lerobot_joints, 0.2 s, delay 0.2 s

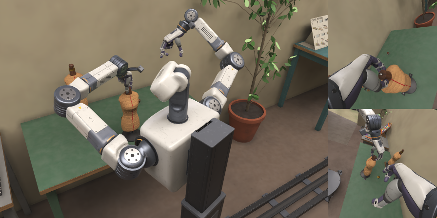R joints 131 72 -90 87 128 -99 -20, 434 -374 1256, -11 9 -99, 62 79 0, 74, tips 16 -4 123, 19 102 125, 4 68 118, -10 40 66, -22 39 59. L joints 112 10 -93 89 92 -59 34, 521 -137 1106, 0 0 -100, -65 76 0, 27, tips 15 -26 124, 23 -68 125, 6 -68 125, -10 -43 56, -22 -42 51. Torso joints 662. Base. Camera -481 627 1889, 56 -58 -59, -71 -70 1
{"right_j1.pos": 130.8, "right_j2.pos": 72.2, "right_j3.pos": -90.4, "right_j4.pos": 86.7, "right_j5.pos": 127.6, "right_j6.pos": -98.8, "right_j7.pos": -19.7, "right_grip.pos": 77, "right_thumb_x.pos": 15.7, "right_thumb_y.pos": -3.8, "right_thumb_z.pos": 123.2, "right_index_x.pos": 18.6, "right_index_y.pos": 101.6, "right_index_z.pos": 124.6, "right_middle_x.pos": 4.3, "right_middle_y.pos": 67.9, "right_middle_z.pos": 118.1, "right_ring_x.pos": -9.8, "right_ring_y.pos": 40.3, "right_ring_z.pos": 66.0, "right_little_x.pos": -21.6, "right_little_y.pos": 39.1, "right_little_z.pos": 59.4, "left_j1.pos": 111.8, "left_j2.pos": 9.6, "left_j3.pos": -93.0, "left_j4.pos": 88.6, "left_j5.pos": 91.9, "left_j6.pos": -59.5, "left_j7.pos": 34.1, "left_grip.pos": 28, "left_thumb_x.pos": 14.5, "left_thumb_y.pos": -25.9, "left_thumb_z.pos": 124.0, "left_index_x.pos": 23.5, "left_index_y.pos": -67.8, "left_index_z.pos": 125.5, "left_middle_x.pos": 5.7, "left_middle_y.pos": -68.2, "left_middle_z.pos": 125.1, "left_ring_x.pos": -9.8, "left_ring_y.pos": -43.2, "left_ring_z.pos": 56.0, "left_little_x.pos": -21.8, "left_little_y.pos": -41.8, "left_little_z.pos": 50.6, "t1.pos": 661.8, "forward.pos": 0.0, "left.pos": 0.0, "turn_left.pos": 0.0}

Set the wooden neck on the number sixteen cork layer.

{"right_j1.pos": 130.9, "right_j2.pos": 72.2, "right_j3.pos": -90.4, "right_j4.pos": 86.7, "right_j5.pos": 127.6, "right_j6.pos": -98.8, "right_j7.pos": -19.7, "right_grip.pos": 100, "right_thumb_x.pos": 14.9, "right_thumb_y.pos": -12.0, "right_thumb_z.pos": 123.4, "right_index_x.pos": 23.2, "right_index_y.pos": 105.3, "right_index_z.pos": 124.0, "right_middle_x.pos": 6.7, "right_middle_y.pos": 106.1, "right_middle_z.pos": 125.6, "right_ring_x.pos": -9.9, "right_ring_y.pos": 40.0, "right_ring_z.pos": 65.6, "right_little_x.pos": -21.4, "right_little_y.pos": 39.1, "right_little_z.pos": 59.5, "left_j1.pos": 111.9, "left_j2.pos": 9.6, "left_j3.pos": -93.0, "left_j4.pos": 88.6, "left_j5.pos": 91.9, "left_j6.pos": -59.5, "left_j7.pos": 34.1, "left_grip.pos": 13, "left_thumb_x.pos": 15.2, "left_thumb_y.pos": -37.8, "left_thumb_z.pos": 121.1, "left_index_x.pos": 22.8, "left_index_y.pos": -62.1, "left_index_z.pos": 123.9, "left_middle_x.pos": 5.5, "left_middle_y.pos": -62.4, "left_middle_z.pos": 123.2, "left_ring_x.pos": -10.0, "left_ring_y.pos": -42.6, "left_ring_z.pos": 55.7, "left_little_x.pos": -21.4, "left_little_y.pos": -41.8, "left_little_z.pos": 50.5, "t1.pos": 661.9, "forward.pos": 0.0, "left.pos": 0.0, "turn_left.pos": 0.0}
